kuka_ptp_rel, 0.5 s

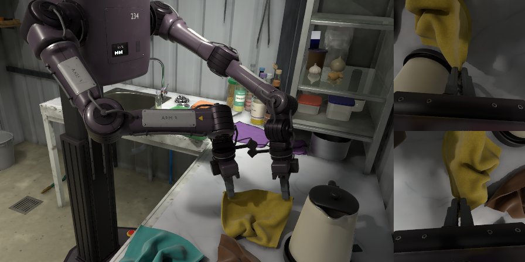R joints 48 9 -60 67 -72 -52 80, 533 12 116, 22 7 -97, 67 -74 10, 4. L joints 65 8 -73 34 -57 -25 -69, 680 100 118, 29 -6 -96, -14 98 -10, 5. Torso joints 856. Camera 836 -714 676, -47 78 -42, 85 53 5

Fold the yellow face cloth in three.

R: PTP_REL {A1 0.13, A2 -0.02, A3 0.31, A4 0.22, A5 -0.67, A6 -0.13, A7 0.43}
R: GRIP(0.0)
L: PTP_REL {A1 0.16, A2 0.21, A3 0.18, A4 0.48, A5 -0.40, A6 -0.22, A7 0.27}
L: GRIP(6.5)
SET_torso({t1 -0.9})
